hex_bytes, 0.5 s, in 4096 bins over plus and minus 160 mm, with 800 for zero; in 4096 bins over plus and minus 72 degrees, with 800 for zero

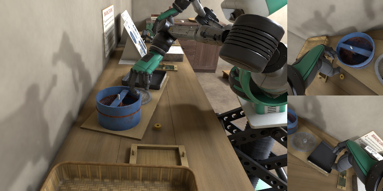R 100 220 1016, 0 100 0, -98 0 18, 36, tips 15 22 124, 24 72 125, 6 72 125, -10 40 66, -21 39 60. L -2 330 659, 0 100 0, 75 0 66, 37, tips 15 -21 124, 24 -72 125, 6 -73 125, -10 -40 65, -22 -39 60. Base. Camera 486, 1 48 88, 100 -2 0

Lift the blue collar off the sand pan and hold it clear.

8008008008008008009CD800800800800800800800800800800800800800800800ACA6408007F97FAC999E0800800800800800800800800800800800800800800800800800800
